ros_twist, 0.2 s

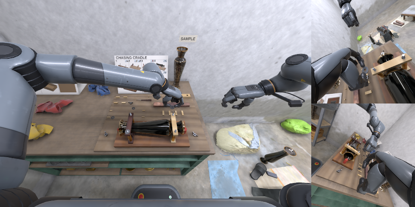R 462 -353 221, 5 23 -97, 17 96 24, 17, tips 17 23 107, 26 70 109, 6 44 75, -13 40 66. L 496 -89 184, -1 1 -100, -18 98 1, 7, tips 17 -29 108, 25 -61 109, 6 -44 65, -13 -42 58. Base. Head 0 47. Camera 129 0 601, 68 0 -73, 0 -100 0

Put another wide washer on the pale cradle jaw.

right_twist: {linear: {x: 0.000, y: 0.000, z: 0.000}, angular: {x: 0.00, y: 0.00, z: 0.00}}
right_gripper: {position: 0.017}
right_thumb: {thumb_x: 0.000, thumb_y: 0.000, thumb_z: 0.000}
right_index: {index_x: 0.000, index_y: 0.000, index_z: 0.000}
right_middle: {middle_x: 0.000, middle_y: 0.000, middle_z: 0.000}
right_ring: {ring_x: 0.000, ring_y: 0.000, ring_z: 0.000}
left_twist: {linear: {x: -0.034, y: -0.033, z: -0.043}, angular: {x: 0.01, y: 0.00, z: 0.27}}
left_gripper: {position: 0.000}
left_thumb: {thumb_x: 0.000, thumb_y: 0.000, thumb_z: 0.000}
left_index: {index_x: 0.000, index_y: 0.000, index_z: 0.000}
left_middle: {middle_x: 0.000, middle_y: 0.000, middle_z: 0.000}
left_ring: {ring_x: 0.000, ring_y: 0.000, ring_z: 0.000}
cmd_vel: {linear: {x: 0.000, y: 0.000}, angular: {z: 0.00}}
head: {pan: 0.00, tilt: 0.00}
